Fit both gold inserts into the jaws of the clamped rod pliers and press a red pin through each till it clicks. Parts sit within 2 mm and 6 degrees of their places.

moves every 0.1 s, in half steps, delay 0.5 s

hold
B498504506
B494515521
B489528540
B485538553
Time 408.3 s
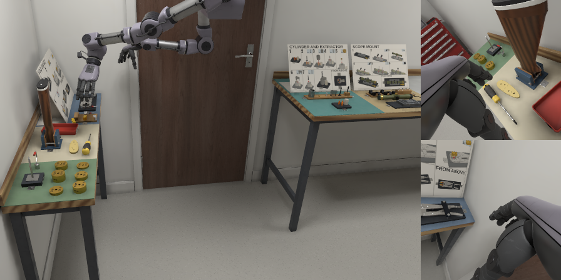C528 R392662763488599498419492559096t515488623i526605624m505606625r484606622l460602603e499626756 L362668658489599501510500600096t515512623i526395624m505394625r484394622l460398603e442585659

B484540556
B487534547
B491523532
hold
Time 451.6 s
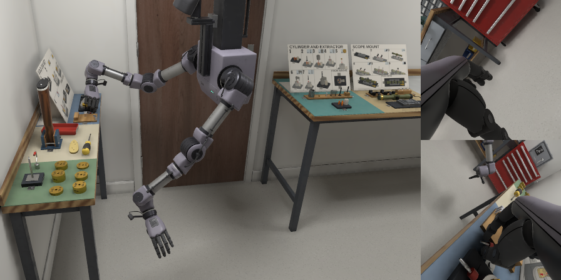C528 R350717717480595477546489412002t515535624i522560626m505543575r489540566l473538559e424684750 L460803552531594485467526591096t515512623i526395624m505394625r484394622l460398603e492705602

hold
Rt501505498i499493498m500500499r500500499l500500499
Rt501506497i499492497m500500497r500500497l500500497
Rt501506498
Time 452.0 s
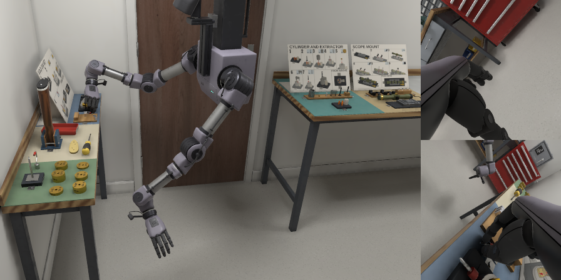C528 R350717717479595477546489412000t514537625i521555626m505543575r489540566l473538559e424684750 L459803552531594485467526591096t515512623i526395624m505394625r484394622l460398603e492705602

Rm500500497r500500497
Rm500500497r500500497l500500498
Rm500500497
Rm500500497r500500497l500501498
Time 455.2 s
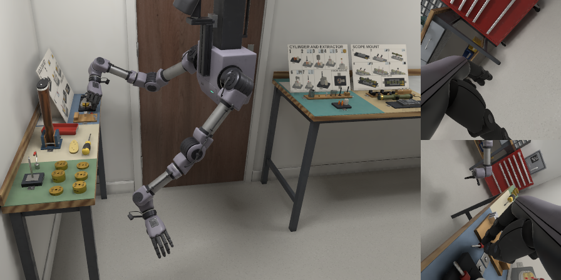C528 R351712717469590468546485413000t512542624i521549625m505544569r489541561l473539555e428686759 L460803552531594485467526591096t515512623i526395624m505394625r484394622l460398603e492705602

R494500494493516513500
hold
R499500498499502503500
hold
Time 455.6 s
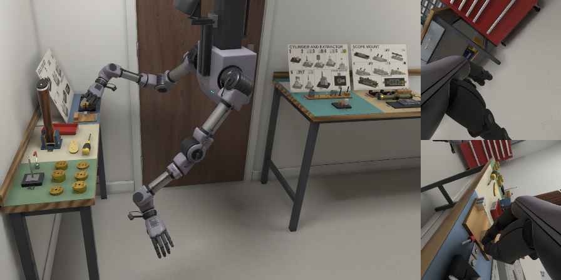C528 R347711715446579470521479405000t512542623i521550625m505544568r488541560l473539555e440691771 L460803552531594485467526591096t515512623i526395624m505394625r484394622l460398603e492705602

hold
R498510501
R499520503t501501499i500499500
R499522503
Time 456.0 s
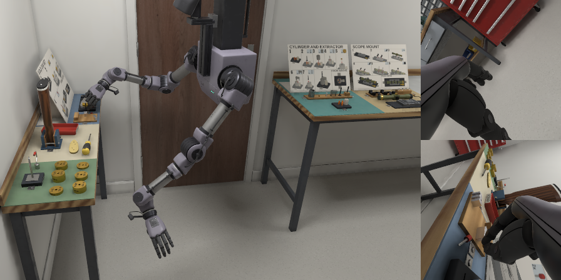C528 R346711714439574473514476404000t512542623i521550625m505544568r488541560l473539555e445694774 L460803552531594485467526591096t515512623i526395624m505394625r484394622l460398603e492705602

R500518500
R500514500
R502510499
R505506502
R508504502
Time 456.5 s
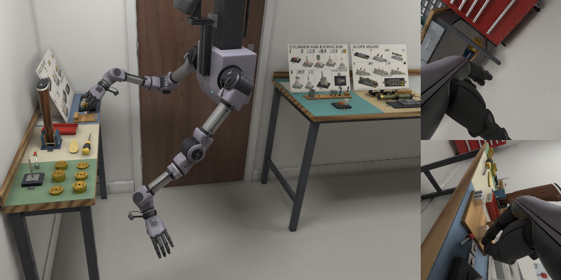C528 R345713714438574473514476404000t512541623i521550625m505544568r488541560l473539555e446694773 L460803552531594485467526591096t515512623i526395624m505394625r484394622l460398603e492705602

R509502504
R510502502
R510500502t502502500i500498499
R510500502
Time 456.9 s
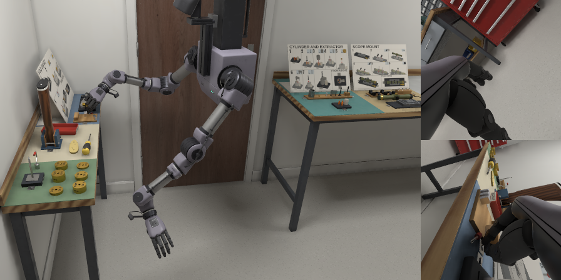C528 R345716714438574473514476404000t512541623i521549625m505544568r488541560l473539555e446695772 L460803552531594484467526591096t515512623i526395624m505394625r484394622l460398603e492705602

R510500502
R510500502
R510500502
R508500502
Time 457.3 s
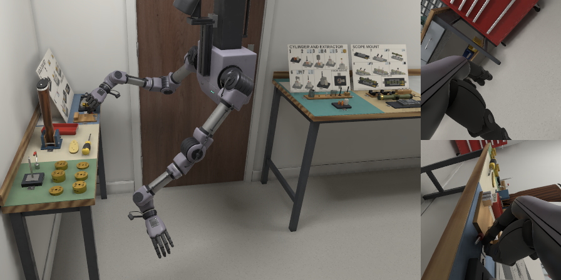C528 R347716714438574473514476404000t512541623i521549625m505544568r488541560l473539555e448695774 L460803552531594485467526591096t515512623i526395624m505394625r484394622l460398603e492705602

R501498502
R496492502
R496476500500502500500
R495460498501504497500
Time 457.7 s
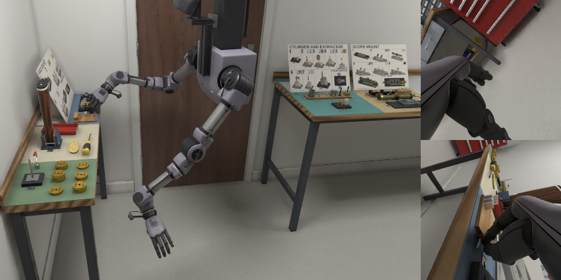C528 R349716715438574473514476404000t512541623i521549625m505544568r488541560l473539555e449694776 L460803552531594485467526591096t515512623i526395624m505394625r484394622l460398603e492705602

R486450496506516490500
R478450493511526483500
R476452490511532478500i500499499
R477460492509532479500i500499500
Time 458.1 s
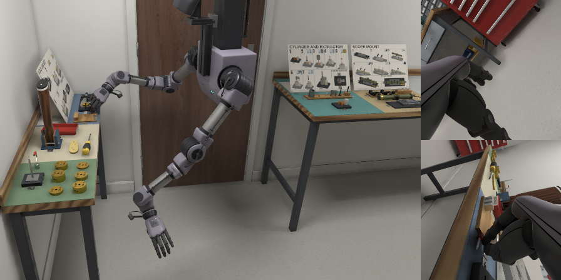C528 R350716715439574473514476404000t512541623i521549625m505544568r488541560l473539555e450694777 L460803552531594485467526591096t515512623i526395624m505394625r484394622l460398603e492705602

R483468493508524485500t501502499
R489478497505518488500
R495490498503510494500i500498499
hold
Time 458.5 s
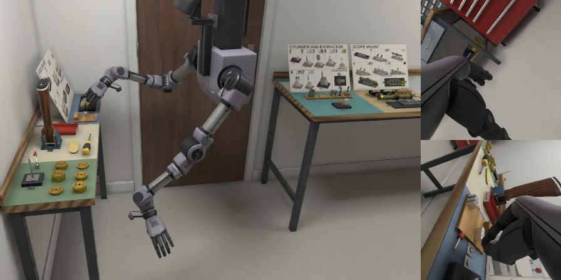C528 R348707715441579482502479402000t512541623i521549625m505544568r488541560l473539555e446694774 L460803552531594485467526591096t515512623i526395624m505394625r484394622l460398603e492705602

hold
hold
hold
hold
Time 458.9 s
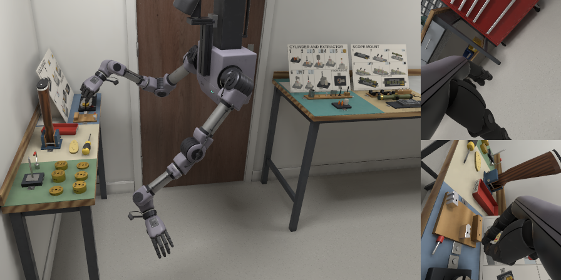C528 R344700714449586496483485403000t512541623i521550625m505544568r488541560l473539555e439695763 L460803552531594484467526591096t515512623i526395624m505394625r484394622l460398603e492705602

Rt501500500i500501500
Rt500489503i501515504m500500501
Rt499473504i503531504m500500503r500499502l500500501
Rt501455502i504548500m500500505r500499504l500499503
Rt502460498m500500505r500499505l500499504
Rt503473496l500499504
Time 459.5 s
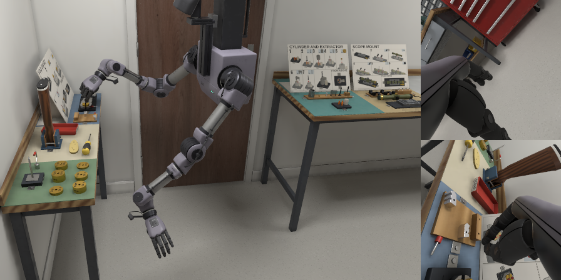C528 R344700714450587497481486403000t512541623i521550625m505544568r488541560l473539555e439696762 L460803552531594485467526591096t515512623i526395624m505394625r484394622l460398603e492705602

Rt501486496i501513496
Rt501494498
hold
hold
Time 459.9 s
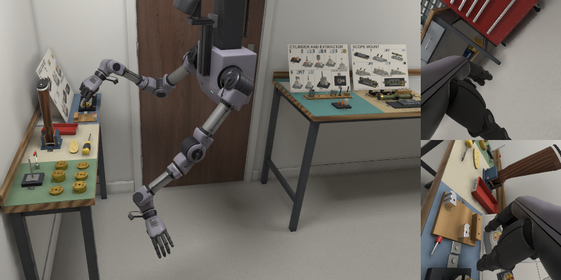C528 R344700714450587497481486403043t512507627i524587629m505544572r489540563l473538557e439696762 L460803552531594485467526591096t515512623i526395624m505394625r484394622l460398603e492705602

Ri500504499
Rt500500501
R501500502t500508502i500499500
R499508512499498498500t500512502i499495501
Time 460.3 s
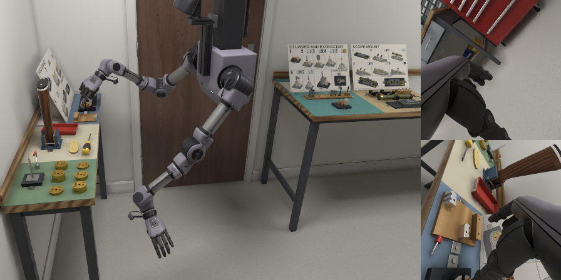C528 R344700714450587497481486403070t515488623i525601626m505544574r489540566l473538560e439696762 L460803552531594485467526591096t515512623i526395624m505394625r484394622l460398603e492705602

R500518525500494496500t500512501i499491500
R501530540501492493500t500511500i499491500
R502536551501492493500t500507500i499490498
R501540554501492493500i499490494
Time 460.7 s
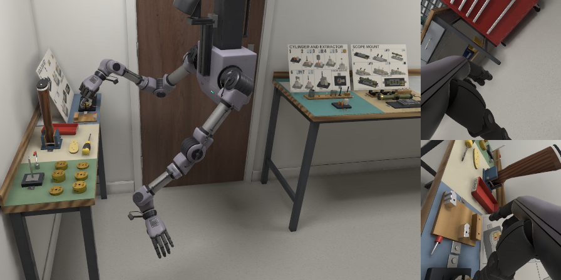C528 R344700714450587497481486403072t515487623i526604625m505544574r489540566l473538560e439696762 L460803552531594484467526591096t515512623i526395624m505394625r484394622l460398603e492705602

R501538549501492493500t500501496i499490489
R500528538499494494500t500505492i499491486
R500518525500496496500t500508488i499491490
R500510513t500509486i499491495
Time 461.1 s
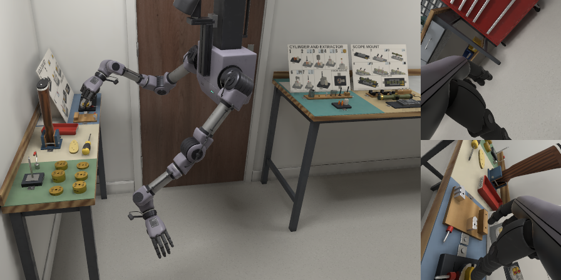C528 R344704720453588495484487402051t515503627i525593626m505544574r489540566l473538560e440693767 L460803552531594485467526591096t515512623i526395624m505394625r484394622l460398603e492705602

R500504504t500509491i499490499
Rt500510496i499489500
Rt500511499i499495500
Rt500510500i499495500
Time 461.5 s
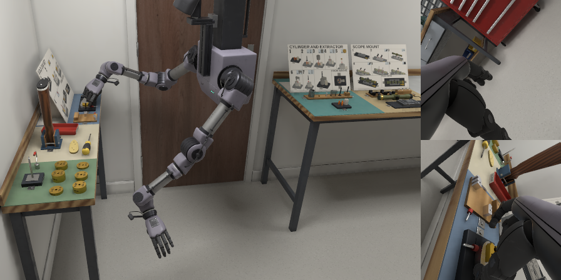C528 R345711729458590493489487401038t515508620i524579612m505544574r489540566l473538560e441689774 L460803552531594485467526591096t515512623i526395624m505394625r484394622l460398603e492705602

Rt500500499i500499499
Rt501498499i500496499m500500498r500500498l500500498
Rt500497500i500499500m500500501r500500501l500500499
Rt500503500m500500501r500500501l500500501
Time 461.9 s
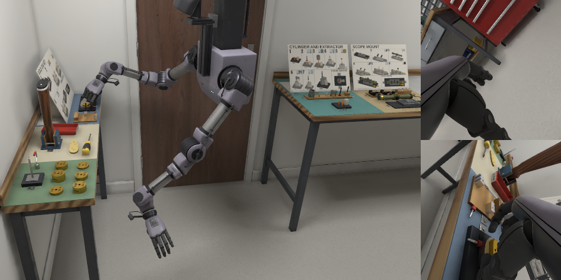C528 R345712730458591493489488401020t515520609i523566610m505544574r489540566l473538560e441689775 L460803552531594485467526591096t515512623i526395624m505394625r484394622l460398603e492705602

Rt500504500l500500501
Rt500505500
Rt500501500i500499500
Rt500502499i500497499m500500498r500500498l500500498
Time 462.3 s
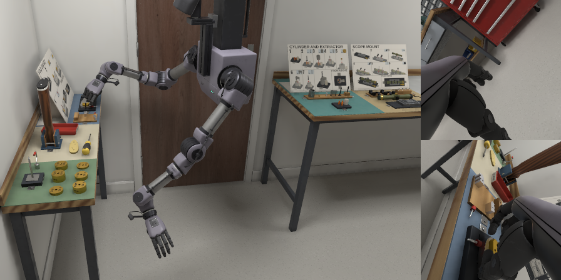C528 R345712730458591493489488401015t516523608i522563609m505544573r489540565l473538559e441689775 L460803552531594484467526591096t515512623i526395624m505394625r484394622l460398603e492705602

Rt500501500i500501500m500499500r500500499l500500499
Rt500502500i500501500m500500501r500500501l500500501
R502510499m500500501r500500501l500500501
R502522499500498500500
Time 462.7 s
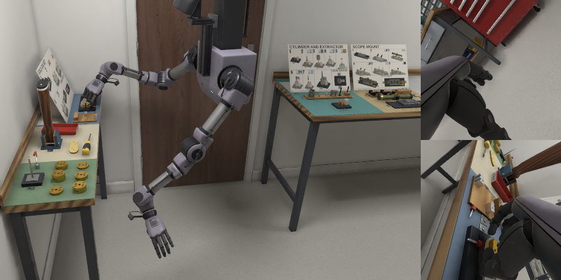C528 R345712730458591493489488401011t516528608i522563610m505544574r489540566l473538560e441689775 L460803552531594485467526591096t515512623i526395624m505394625r484394622l460398603e492705602

R502528499
R502526499
R500518500
hold
hold
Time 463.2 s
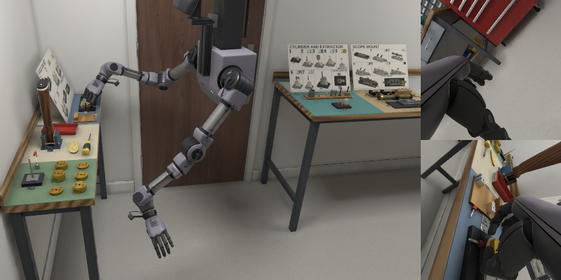C528 R345713730458591493489488401009t516529608i522563609m505543575r489540566l473538560e441689775 L460803552531594485467526591096t515512623i526395624m505394625r484394622l460398603e492705602

Rt500499501
hold
Rt500503501i500497500
Rt500504501i500495500
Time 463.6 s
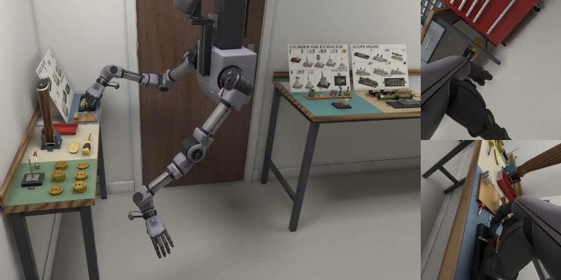C528 R345717730458591493490488401008t515530607i522563609m505544574r489540566l473538559e442691774 L460803552531594485467526591096t515512623i526395624m505394625r484394622l460398603e492705602

hold
Rt500503501i500496501
Ri500496501
Rt500502500i500495500
Rt500503500i500495500
Rt500500499i500499499
Rt500502499i500498499m500500497r500500498l500500498
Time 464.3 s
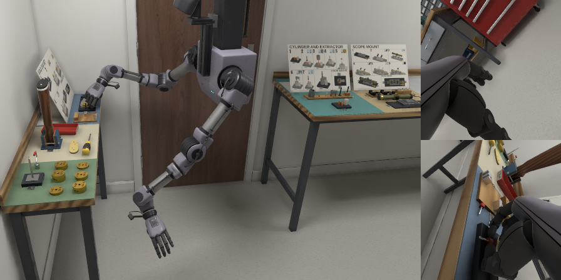C528 R345717730458591493490488401003t516533608i522559609m505544574r489540566l473538559e442691774 L460803552531594485467526591096t515512623i526395624m505394625r484394622l460398603e492705602

Rr500500497
Rt500503499i500497499m500500497r500500497l500500497
Rm500500497r500500497
hold
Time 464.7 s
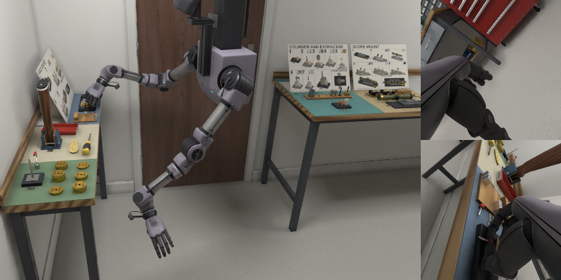C528 R345717730458591493490488401000t516534608i522555610m505544574r489540566l473538559e442691774 L460803552531594485467526591096t515512623i526395624m505394625r484394622l460398603e492705602

Rm500500497r500500497l500501498
hold
R500492500m500500497r500501498l500501498
R500472500
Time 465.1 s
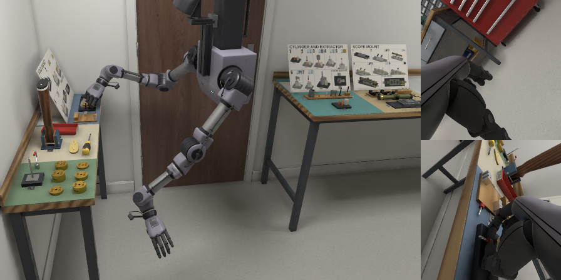C528 R345717730458591493490488401000t516534608i522555609m505544572r489540563l473538557e442691774 L460803552531594485467526591096t515512623i526395624m505394625r484394622l460398603e492705602

R506460481500504500500t500502500
R512464450500512500500i500498499m500500501
R520476414500520500500r500500501
R526490391500526500500l500500501
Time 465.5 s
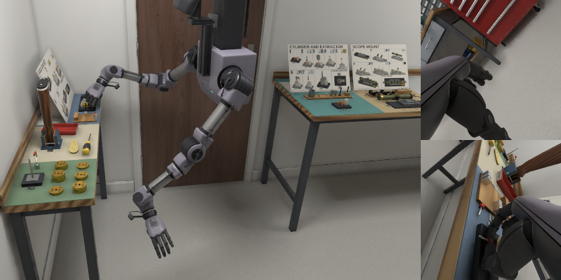C528 R345717730458591493490488401000t516535607i522555609m505544568r489540560l473538555e442691774 L460803552531594485467526591096t515512623i526395624m505394625r484394622l460398603e492705602

R531498379502530499500
R531500379503530501500
R527500381503530501500
R528500383502530499500
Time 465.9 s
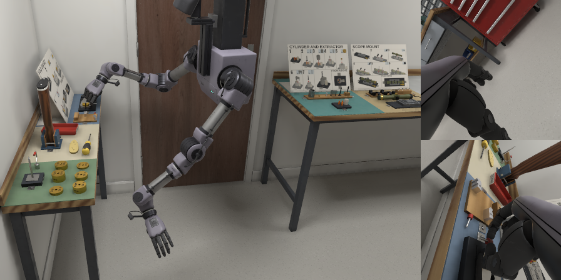C528 R346710724458591495485488402000t516535608i522554609m505544567r488541559l473539554e442691773 L459803553531594485467526591096t515512623i526395624m505394625r484394622l460398603e492705602

R525504398502526499500t500503499i500497498
R520514419503520501500i500496498r500500499l500500499
R514524445503514501500m500500499
R508530473i500497499
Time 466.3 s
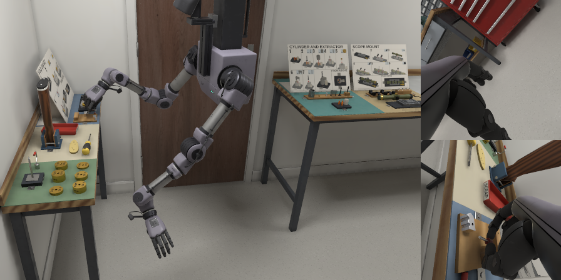C528 R352710700458591505465488407000t516535608i522555610m505544567r488541560l473539555e445706747 L460803552531594484467526591096t515512623i526395624m505394625r484394622l460398603e492705602

R502528492500502500500
R500524500m500500501r500500501
R498518501l500500501
R500518500
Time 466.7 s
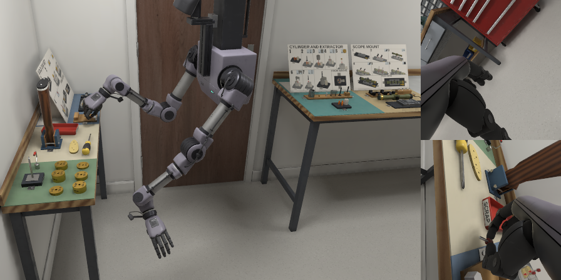C528 R357711680460591512449489415000t515535608i522554609m505544567r488541560l473539554e452711713 L460803552531594484467526591096t515512623i526395624m505394625r484394622l460398603e492705602

R500518500
R500518500
R498512501
R500506500
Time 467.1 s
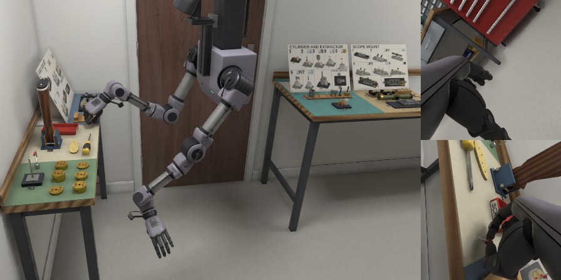C528 R358717678460591513448489415000t515535608i521554610m505544567r488541560l473539554e456712709 L460803552531594485467526591096t515512623i526395624m505394625r484394622l460398603e492705602

hold
hold
Rt501502500
Rt501501500i500499499
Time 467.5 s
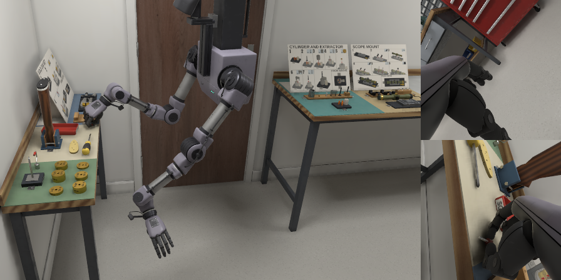C528 R358720678460591513448489415000t515535608i521554610m505544568r488541560l473539555e457713710 L460803552531594485467526591096t515512623i526395624m505394625r484394622l460398603e492705602

Rt500500499i500499500
Rt500499500i500501500
hold
Rt500499500i500502500
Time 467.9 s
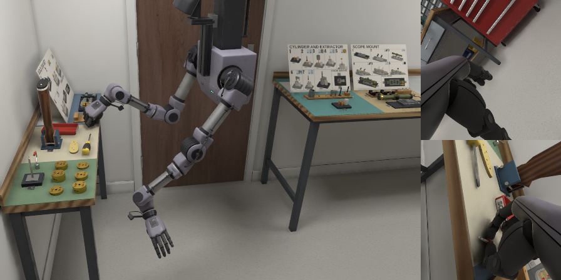C528 R357720678460591513448489415000t515535608i521554609m505544568r488541560l473539555e458713710 L460803552531594485467526591096t515512623i526395624m505394625r484394622l460398603e492705602

Rt500498500i500503501
R500502500t500494500i501508501m500500501r500500501
Rt500493500i501510501m500500503r500499503l500499502
Rt500493501i501511501m500500505r500499504l500499504
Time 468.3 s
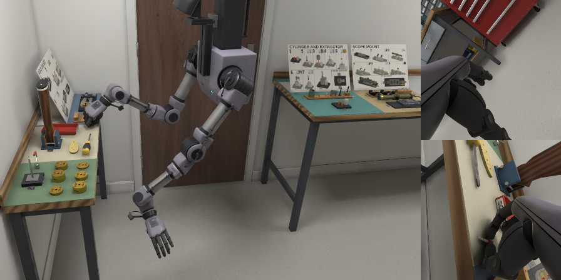C528 R357720678460591513448489415000t515534608i522554609m505544568r488541560l473539555e458713710 L460803552531594485467526591096t515512623i526395624m505394625r484394622l460398603e492705602

Rt501495501r500499504
Rt501499501i500502501m500500504r500500503l500500503
Rt501502500i500497499m500500502l500500501
R501494502501500497500t502511497i499488495m500500498r500500498l500500499
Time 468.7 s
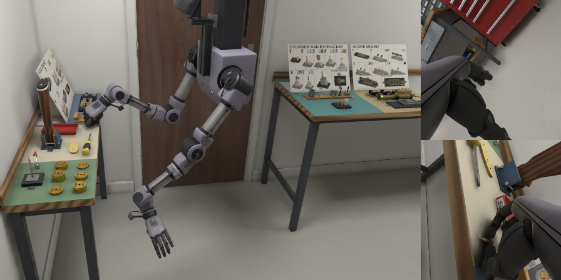C528 R357721678460591513448489415006t515531608i522558609m505544568r488541561l473539555e458713710 L460803552531594485467526591096t515512623i526395624m505394625r484394622l460398603e492705602

R501480502498498492500t503519492i499481490r500500497l500500497
R496474500492498481500t503520491i499482490m500500497r500500497
R492482502488496465500t499493504i501508505m500500503r500500502l500500502
R491492505486496453500t499489505m500500503r500500503
